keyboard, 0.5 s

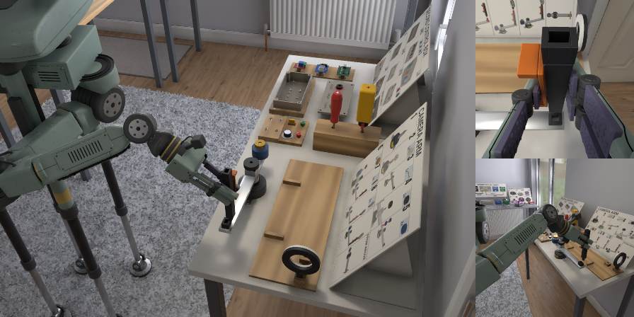R -61 788 790, 77 57 -28, -33 -2 -94, 23. Base. Camera 975, -3 66 75, 100 5 0

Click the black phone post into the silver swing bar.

> a11 f3 w4 x11
